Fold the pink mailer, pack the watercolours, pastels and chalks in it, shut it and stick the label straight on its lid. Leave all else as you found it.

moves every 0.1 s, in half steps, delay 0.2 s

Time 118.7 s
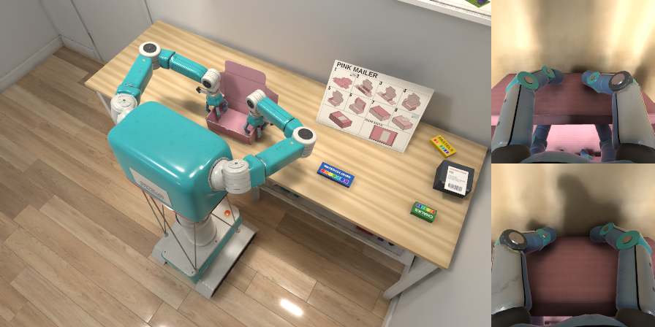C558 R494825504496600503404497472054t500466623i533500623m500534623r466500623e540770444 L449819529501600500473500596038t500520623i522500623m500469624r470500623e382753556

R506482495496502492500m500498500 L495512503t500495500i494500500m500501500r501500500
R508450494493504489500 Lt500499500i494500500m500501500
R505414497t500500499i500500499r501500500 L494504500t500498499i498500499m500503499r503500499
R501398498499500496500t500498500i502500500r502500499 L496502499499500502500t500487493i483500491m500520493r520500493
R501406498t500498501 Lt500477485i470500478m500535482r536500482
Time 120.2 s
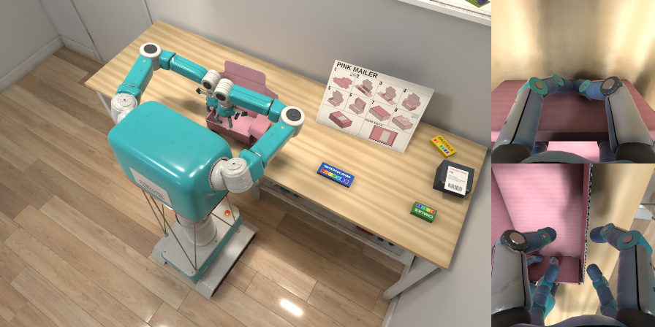C558 R462798498497599514404501473053t500467623i533500623m500533623r466500623e529757458 L448821530500600500473500596018t500510620i510500620m500478620r479500621e381754556

R416518547513500504500 Lt500486491i478501484m501520490r521501489
R449528530 Lt500484489i476501482m501522488r523502487
R482534509 Lt500482487i473501478m501526485r526502484
R500522500 Lt500486491i478502484m501520490r521502489
Li478502484m502520490r521502489
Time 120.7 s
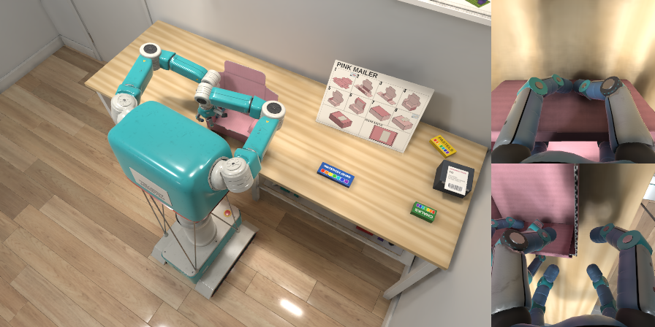C558 R441805506495597523404501473053t500467623i533500623m500533623r466500623e512760469 L448821530500600500473500596018t500509620i510500620m500478620r479500621e382754556

R499498497 Li478502484m502520490r521502489
Li478502484m502520490r521502489
Li478502484m502520490r521502489
Li478502484m502520490r521503489
L499496497t501485490i478502484m502520490r521503489
R499496497 Li478503483m502520490r521503489
Li477503483m502520490r521503489
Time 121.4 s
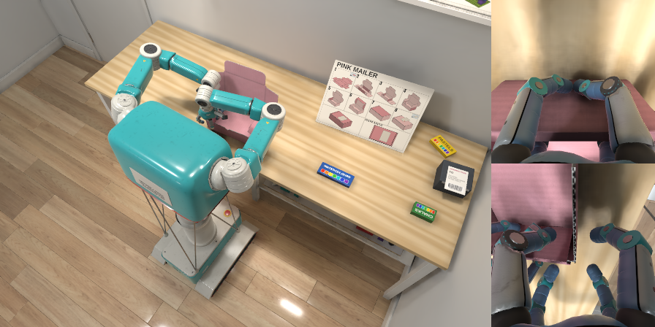C558 R442807506495597523404501473053t500467623i533500623m500533623r466500623e512762468 L448821530500600500473500596018t500510620i510500620m500478620r479500621e381754556

L499498497t501483488i474503480m502524487r524503486
Lt501480486i471502476m502527484r528503483
Lt501478483i469502471m502530480r531503479
R501500498 Lt501483488i474503479m502525486r525503485
R501506498 Lt501486491i478503484m503520490r521503489
R501512496 L498500499t501489493i481503487m503517493r517504492
R501514496 Lt501490494i483503489m503514494r515504493
R503512499r501500500 Lt501491495i485504490m503512495r513504494
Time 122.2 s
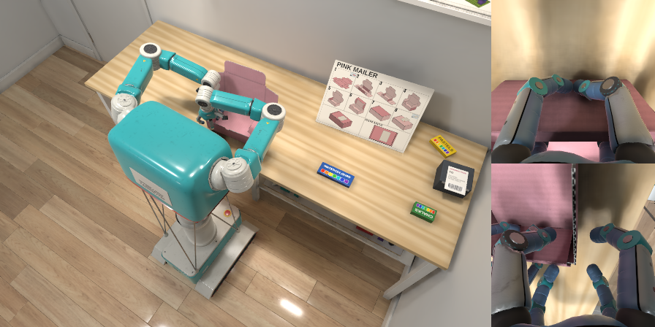C558 R442808506495597523404501473053t500467623i533500623m500533623r466500623e512763468 L448821530500600500473500596018t500509620i510500620m500478620r479500621e381754556

R503516499 Lt501492495i486504491m503510496r511504495
R503518497 Lt501492496i487504492m503509497r510504496
R503520497 Lt501493496i486504491m503508497r509504496
R503522497r503500502 Lt501492495i486504491m503508497r508504496
Lt501491495i487504492m504507497r508504497
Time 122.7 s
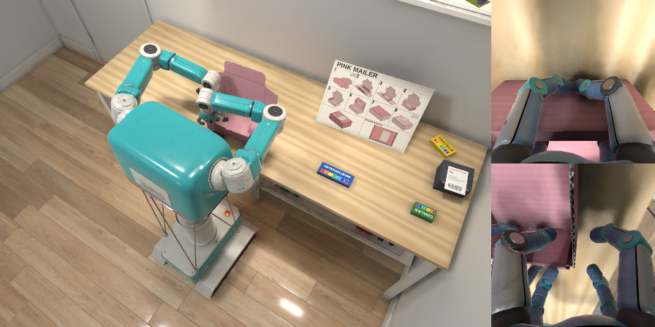C558 R442809506494597525404501473053t500467623i533500623m500533623r464500622e513764468 L448822530500600500473500596019t500510621i510500620m500478621r479500621e381754556

Rr504500503 Lt501491495i487504492m504507497r508504497
Lt501492495i487504492m504507497r508504497
Rr505500504 Lt501492495i487504492m504507498r508505497
Lt501492495i487504492m504507498r508505497
Rr506500504 Lt501492495i487504492m504507498r507505497
R503506499t500505500i496500501m500495500r505500502 Lt500496498i493502497m502503499r504502499
R504480499r505500501 Lt500500501i500500501m500501500r501500500
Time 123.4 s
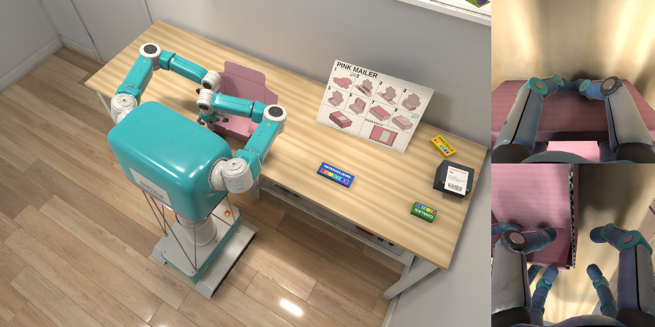C558 R442809506493596527404501473053t500467623i533500623m500533623r465500622e514764467 L448822530500600500473500596019t500510621i510500620m500478621r478500621e381754556

R523456493t500501500i498500500m500499500r504500499 Lt500502500i502500500m500499500r499500500
R557440478t500506499i492500498m500492498r510500497 Lt500503500i502500500m500498500r498500500
R585442477499500502500t500501500i498500500m500499500r503500500 L501502498t500503499i503500499m500497500r497500500
R600452490499498510500r501500500 L506506495t500513501i513500501m500491501r491500501
R603458499500498515500 L508512494t500522501i522500501m500483501r483500501
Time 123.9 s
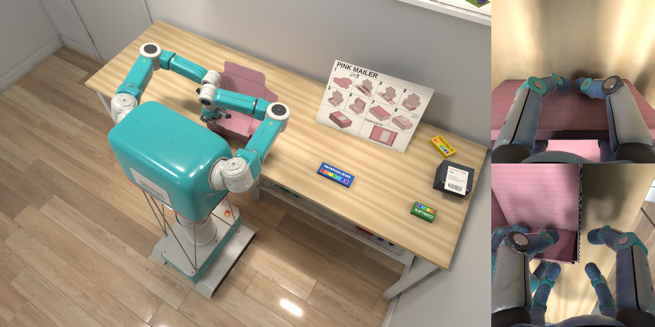C558 R448802504494597524404501473044t500471623i529500623m500529623r470500623e518760466 L448821530500600500473500596024t500513621i512500621m500476621r476500621e382754556

R607464500501498517500i501500500 L511516493t500523501i523500501m500481501r481500501
R607468494501498517500 L506516495t500510500i514500500m500484500r484500500
R608474484501500517500 L501516498t500501501i505500501m500492501r489500500
R607482475501500517500 L498516499t500497501i499500501m500498501
R606490471501498517500 Li497500501m500499502
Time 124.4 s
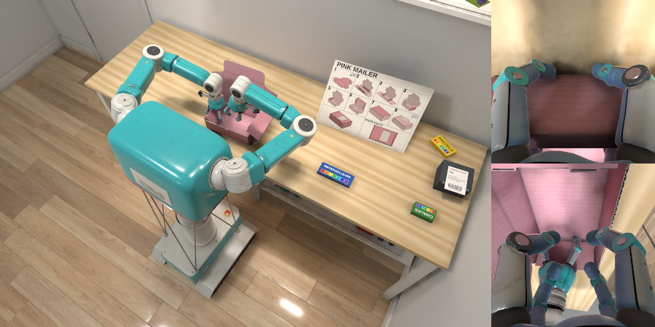C558 R476791503481595524405489471043t500472623i528500623m500528623r472500623e541759446 L450825528500600500474500596066t500536622i535500622m500458622r459500622e384756555

R606502469501498517500 Lt500499500
R604516464501498517500 Lm500504502r497500502
R601528461501500517500 Lr499500502
R600536463501500517500e515518413 Lr500500502
R576530472500498513500e509508438 L498516499m500505501r500500501
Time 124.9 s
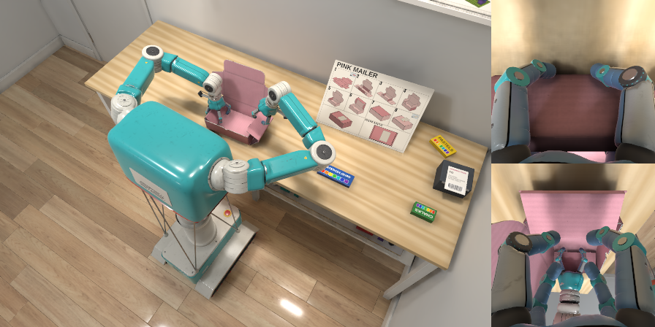C558 R507791493464590525409472470043t500472623i528500623m500528623r472500623e555765414 L450825528501600499474501596063t500534623i534500623m500458622r457500622e383757555

R536512486e503500476
Re501500498 Lm500501501
Lt500489497i485500496m500514498r515500499
R500498500 Lt500481493i473500489m500527493r527500493
R479490508499500496500t500495500i505500500m500505500r495500500 L496506499t500477491i469500486m500533490r533500490
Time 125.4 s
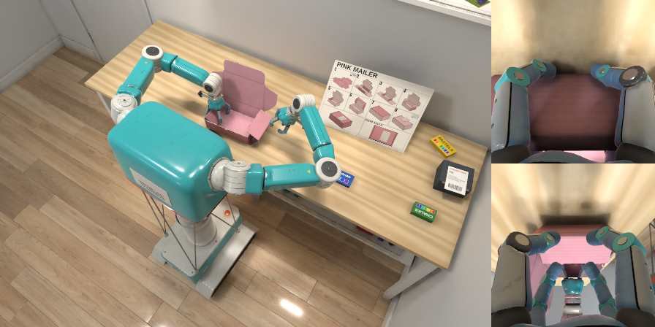C558 R519796489458587525411466469043t500472623i528500623m500528623r472500623e556766406 L450825528501600499474501596062t500534623i533500623m500459622r457500622e383757555

R438474522495500488500 L495490496t500482493i474500488m500523493r528500493
R406464533493500481500t500496500 L497472497501498503500t500492498i486500495m500509499r508500500e502476501
R397464534495502477500 L496460501t500498500i493500498m500501501r496500503
R395476532497502478500 L496468501t500501500i497500499m501498501r494500502
R394490529496500480500 L496484499t500503500i500501500m501496501r493500501
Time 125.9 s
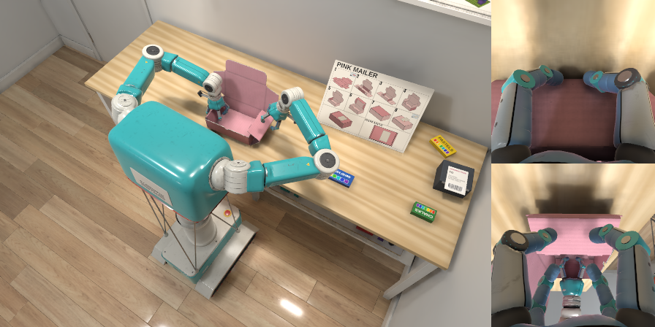C558 R508793493465591522409472470052t500467623i533500623m500532623r467500623e554763416 L449823528500600500473500596038t500524621i524500621m500473620r473500620e383755555

R390502528494500479500 Lt500504501i502500501m501495501r494500501
R391508526494500479500 Lt500504501i503500501m501495501r494500501
R416510519497500484500 Lt500503501m500495501
R460504508 Lt500503501i502500500
R492500499501500498500 Lm500497500r498500500
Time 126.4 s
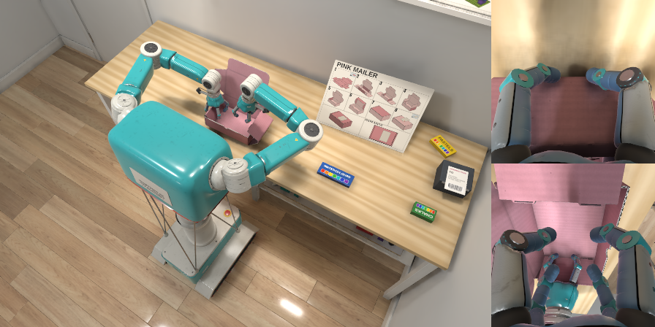C558 R480791501484597518405490472053t500467623i533500623m500533623r467500623e542757445 L449819528500600500473500596050t500529622i528500623m500466622r464500622e383752555

Li501500500r498500500
Lt500499500i499500500m500501500r501500500
Lt500497499i495500499m500504499r504500500
R481502494 L496498501t500490497i484500495m500516497r515500497
R448514486503500497500 L486498506t500480491i471500486m500530489r530500489
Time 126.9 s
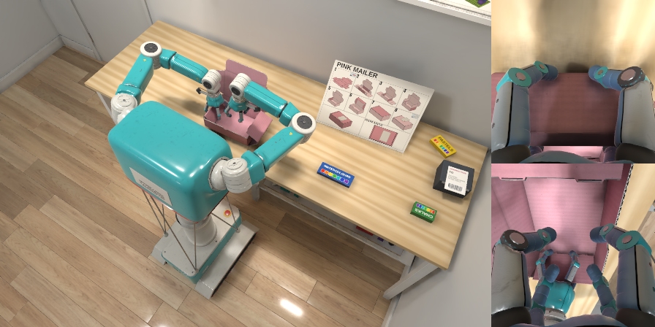C558 R475792502488598517404493471053t500467623i533500623m500533623r467500623e538757450 L449819528500600500473500596057t500531623i531500623m500461623r461500623e383752555

R423522480504500495500 L483498507t500474486i463500476m500538480r539500480
R414524479504500495500 L491500503t500482489i471500480m500530483r530500484
R414522492504502495500 L498504499t500487493i474500483m500525486r523500488
R416518513504502495500 L500506500i475500483m500523487
R419516531506500495500 L498504499
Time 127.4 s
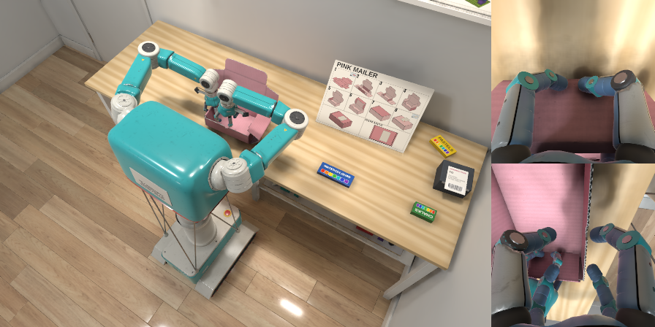C558 R459798498491598520404497471053t500467623i533500623m500533623r467500623e527758460 L447820530500600500473500596025t500516617i517500618m500479618r480500618e380752556

R423514543506500495500 L498504499
R443518534503500497500
R472530516 Lt500487492
R493528502 L501498498501500503500
R501514498
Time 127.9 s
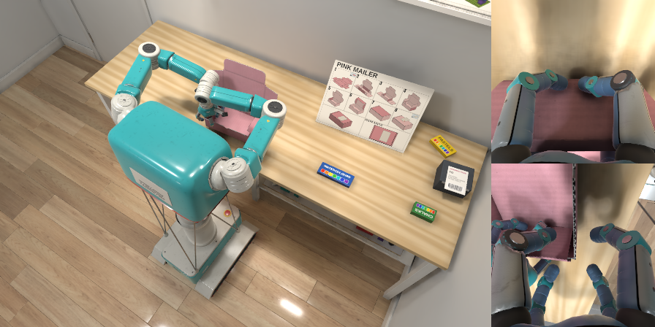C558 R440803507495597523404501472053t500467623i533500623m500533623r467500623e511760469 L446821530500600500473500596025t500517618i517500619m500479619r480500618e380753556

hold
hold
hold
hold
L498502499t500488493i477500484m500521488r519500490
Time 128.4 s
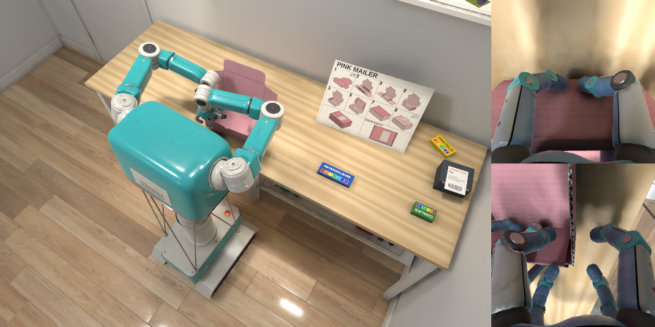C558 R440806507494597523404501472053t500467623i533500623m500533623r467500623e511761469 L447821530499600500473500596025t500517618i517500619m500479619r480500618e381753556

L498506499t500489494i478500485m500520489r518500491
L499504497t500490494i479500486m500519490r517500491
L499500497t500490495i479500487m500518491r516500492
Li480500487m500517491
Lt500491495r515500493
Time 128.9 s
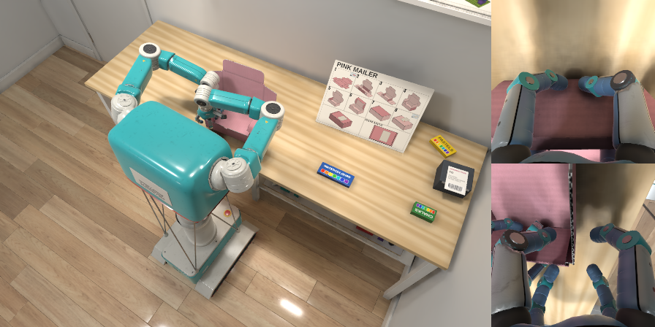C558 R440807507494597523404501472053t500467623i533500623m500533623r466500623e511761469 L447823530500600500473500596025t500517618i517500619m500479619r480500618e381754556

Li481500488m500516492r514500493
hold
L500496500500500500500t500492495i482500489m500515493r513500494
L503494499t500497499i488500494m500510497r508500498
L505492497t500505503i502500501m500500502r498500503
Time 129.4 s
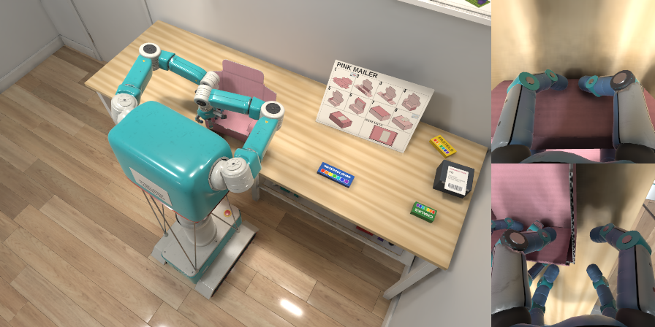C558 R440807507494597523404501472053t500467623i533500623m500533623r466500623e511761469 L447823530500600500473500596025t500517618i517500619m500479619r480500618e381754556

L508492496t500511505i511500504m500492504r491500505
L508492496t500511504i512500504m500491504r490500504
L503490497t500509503i511500503m500492503r491500503
Lt500504501i507500501m500494502r496500501
L498496499t500501500i502500500r499500500
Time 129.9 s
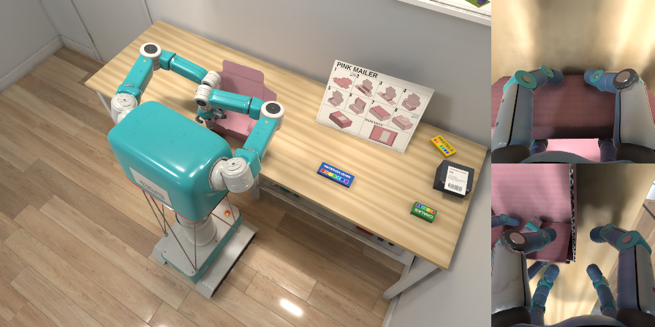C558 R440807507494597523404501472053t500467623i533500623m500533623r466500623e511761469 L448822529500600500473500596041t500527623i526500623m500473622r473500623e382754555

Lt500499499i499500499m500498500
Lm500500499
Lt500499499
Lt500499500i499500500m500501499r501500500
R501504498 Lm500502500
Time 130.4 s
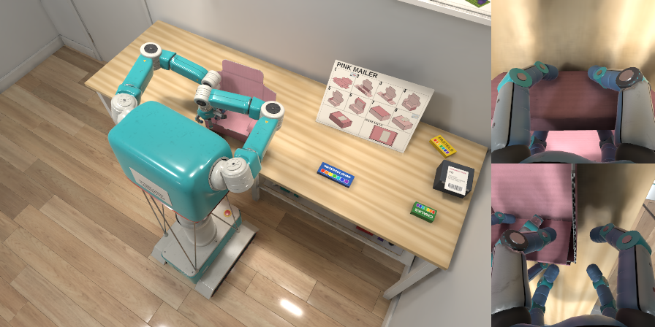C558 R440807507494597523404501472053t500467623i533500623m500533623r466500623e511761469 L448821529500600500473500596050t500531623i531500623m500467624r470500623e382754555

R503512497 Li499500500r502500500
R503512497 Lt500495498i494500498m500507498r508500498
R501506498 Lt500494498i492500498m500509497r509500497
Lt500496498i495500498m500505498r506500498
Lt500498500i498500500m500501500r502500500
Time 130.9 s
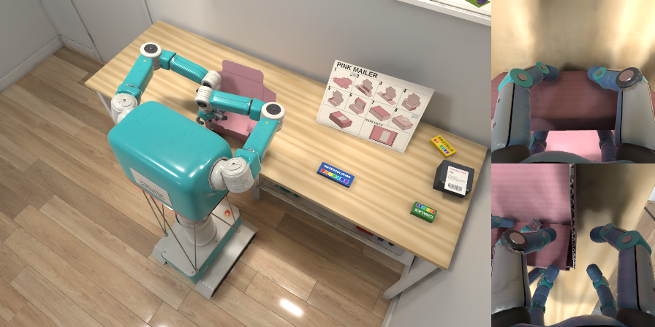C558 R441809506494597523404501472053t500467623i533500623m500533623r466500623e512762469 L448821529500600500473500596048t500530623i529500623m500469623r471500623e382754555

R499500497 Lt500499500m500498501r499500500
Li500501500m500497501
Lt500500501i500501500r499501500
R498498499 Li500501500r499501501
R498496499r499500501
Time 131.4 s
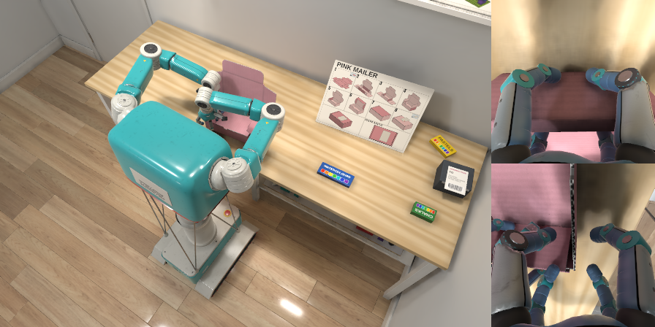C558 R441809506494597523404501472053t500467623i533500623m500533623r467500623e512763469 L448821529500600500473500596043t500528623i527500622m500472622r474500622e382754555

R498490499 Lt500500499i501501500
R496486501
R493488502
R492494504
R495498503
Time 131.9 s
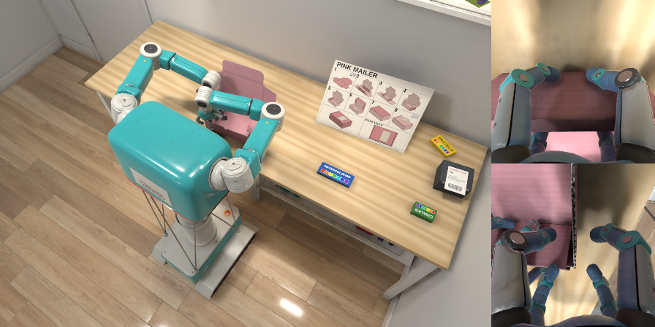C558 R441808507494597523404501472053t500467623i533500623m500533623r466500624e512762469 L448821529500600500473500596045t500529623i528500623m500471623r472500623e382754555

R496502499
R499504497
R499506497r501500500 Lr500501500
R499506497
Rr501500500
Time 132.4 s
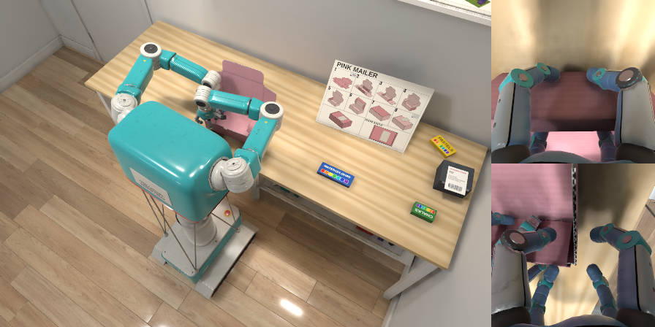C558 R440808507494597523404501472053t500467623i533500623m500533623r466500623e511762469 L448821529500600500473500596045t500529623i528500623m500471623r472500623e382754555

hold
hold
R501508496
R504512495r502500500
R504516495
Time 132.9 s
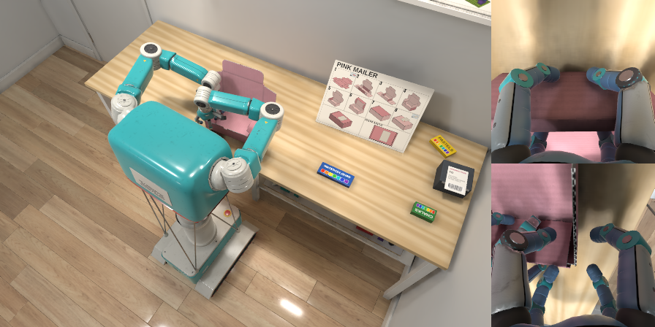C558 R440809507494597524404501472053t500467623i533500623m500533623r466500623e511762469 L448821529500600500473500596045t500529623i528500623m500471623r472500623e382754555

R506518495r503500501
R506518495r504500502
R506518495r505500502
Rr506500502
Rr507500502
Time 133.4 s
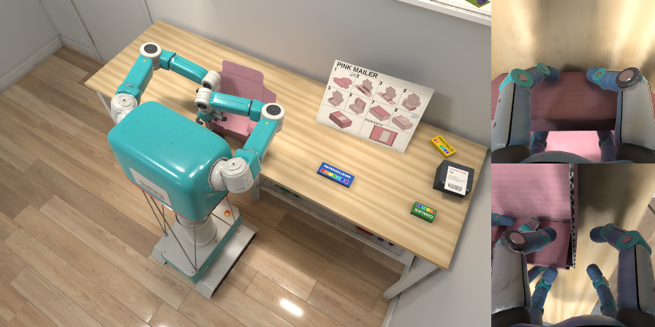C558 R440809507493596526404501472053t500467623i533500623m500533623r463500622e512763468 L448821529500600500473500596045t500529623i528500623m500471623r472500623e382754555

R505516497r508500502
hold
Rr509500502 Lt500497499i496500499m500504499r504501498
R503510499r510500502 L495496503t500488496i483500494m500517494r518501493
R500506500 L491496503t500477490i469500484m500531484r531500483
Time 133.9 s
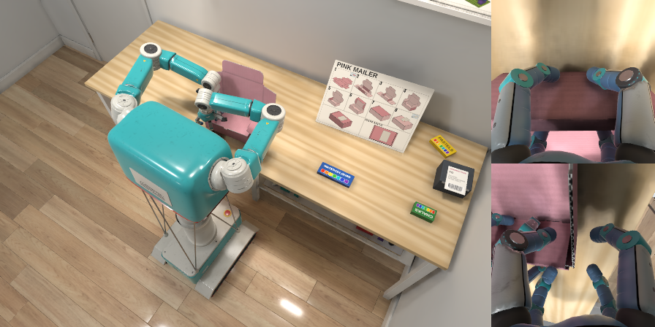C558 R440809507493596526404501471053t500467623i533500623m500533623r463500623e512763468 L448821529500600500473500596045t500529623i528500623m500471623r472500623e382754555

R500506500r511500500 L490496505t500473485i464500475m500536476r536500476
R501508498 L492496504t500480488i470500479m500525484r526501483
Lt500488493i477500485m500517489r519500488
L497494503t500487492i476500484m500519488r520500487
Rr507500499 Lt500486490i475500481m500520485r521500484
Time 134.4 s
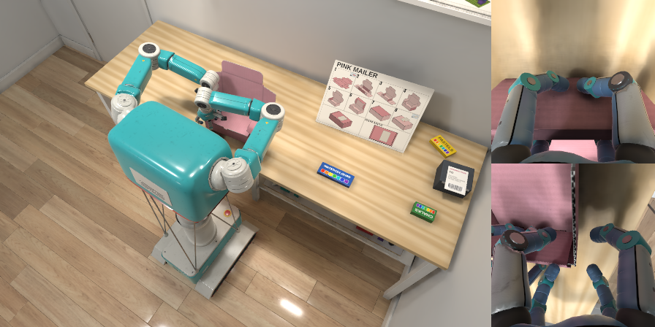C558 R440808507494597525404501472053t500467623i533500623m500533623r467500624e512762469 L446822530500600500473500596013t500515618i515500618m500488616r489500616e380754556

hold
hold
R501498496r507500499
R501490496
R503490497r506500498
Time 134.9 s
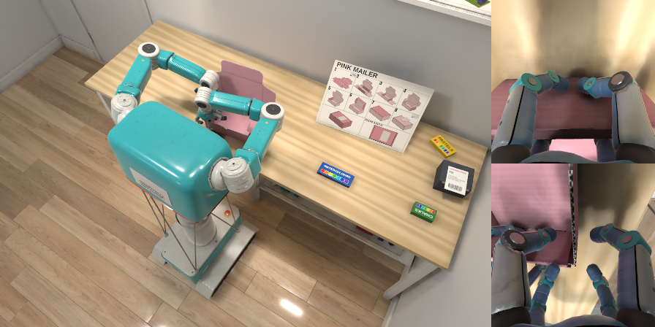C558 R440808507494597525404501472053t500467623i533500623m500533623r467500624e511762469 L446821530500600500473500596013t500515618i515500619m500488616r489500617e380754556

R504494495r497500499
R504498495r494500500 Lt500488493i477500484m500518488r518500487
R503502499 Lt500494497i484500491m500511494r511500493
R501506498
R499508497 Lt500493496
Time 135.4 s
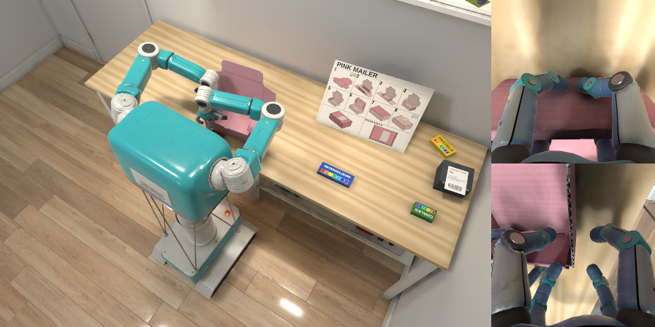C558 R441808506494597523404501472053t500467623i533500623m500533623r470500623e512762469 L446821530500600500473500596013t500515618i515500619m500488616r489500617e380753556

Rr499500500
hold
hold
R498490499 L499500497t500495497i488500493m500507496r508500495
R498484499 Lt500497499i491500495m500504498r505500497
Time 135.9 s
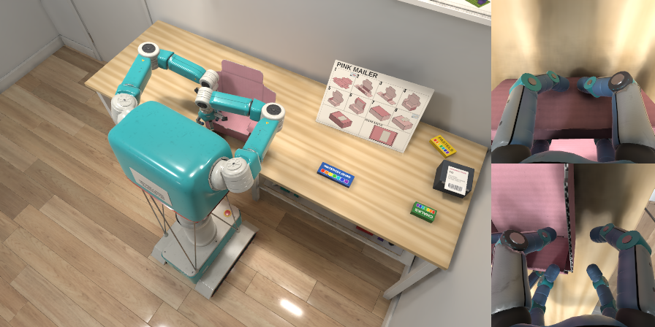C558 R441809506494597523404501472053t500467623i533500623m500533623r467500623e512763469 L446821530500600500473500596014t500515618i515500619m500488617r489500617e380753556

R497486501 L499502497t500499499i493500496m500502499r503500498
R496492501 Lt500499500i494500497m500501500r502500499
Lt500499499
R498496499 Lt500497499i493500497m500503499r504500498
Lt500496498i491500496m500505498r506500497
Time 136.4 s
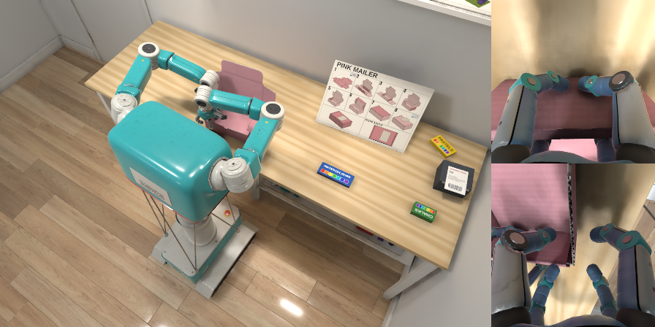C558 R440807507494597523404501472053t500467623i533500623m500533623r467500623e511761469 L446822530500600500473500596016t500517619i515500619m500487617r488500617e380754556

Li491500495m500506497
Lm500505497
R498500499 Li492500496m500505498
R496502501 Lr505500497
R496506501
R498508499 Lt500497498m500504498
R501510498 L500502500
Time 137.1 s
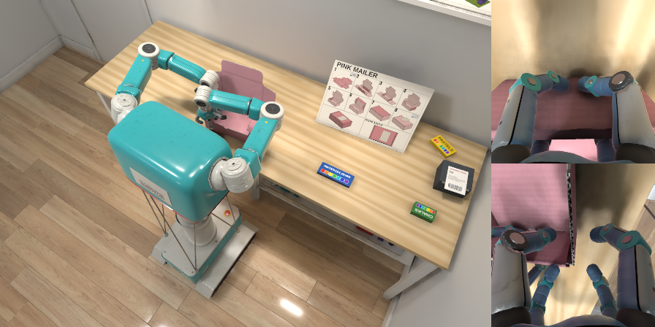C558 R440808507494597523404501472053t500467623i533500623m500533623r467500623e511762469 L446822530500600500473500596015t500516619i515500619m500488617r488500617e380754556

R501512496 Lt500497499
R503516497 L500504500i493500496
R503520497r500500502 Lr504500498
R503520497
R503522499r501500503
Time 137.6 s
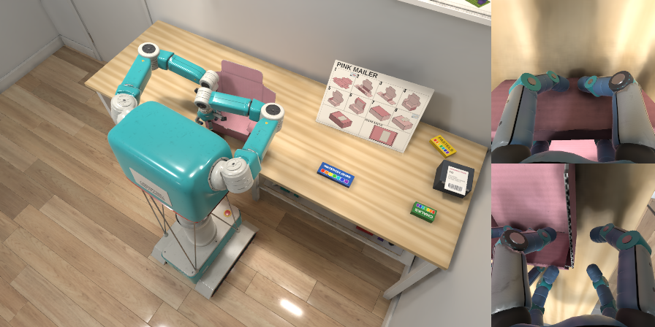C558 R440809507494597525404501472053t500467623i533500623m500533623r466500621e511763469 L446822530500600500473500596015t500516619i515500618m500488617r489500617e380754556

Li493500497
Rr501500504 L500504500
Rr502500504
Rr502500505
Lt500494497i489500495m499508496r508500496
Lt500486491i478500485m500519487r519500487
L500506500t500484490i476500483m500521485r521500485
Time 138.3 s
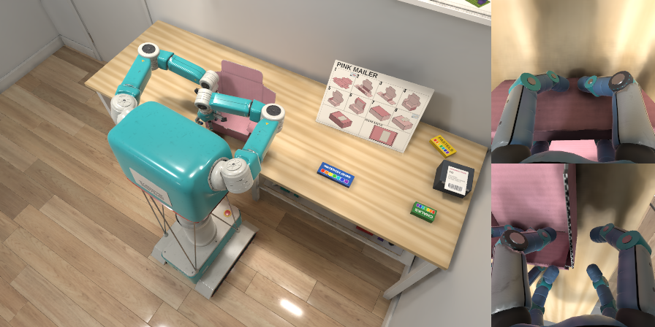C558 R440809507493596527404501472053t500467623i533500623m500533623r466500622e512763468 L446822530500600501473499596015t500516619i515500618m500488617r489500617e380754556

Rr501500504 L500508500t500485490
L500510500t500486491i475500482r521500484
R503526497
R505528497 L501512498
R505530497 L501514498
R504532499
